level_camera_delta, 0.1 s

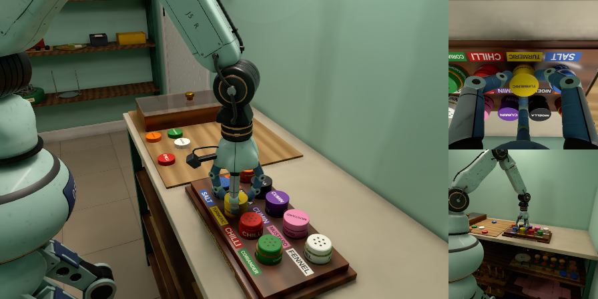R 26 428 574, 1 100 0, 11 0 99, 43, tips 0 -28 146, 27 14 146, -26 16 146. Base. Camera 494, 0 47 88, 100 0 0

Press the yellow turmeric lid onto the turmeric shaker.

R500497500500500500503t500497500i502502500m498501500 B500500500
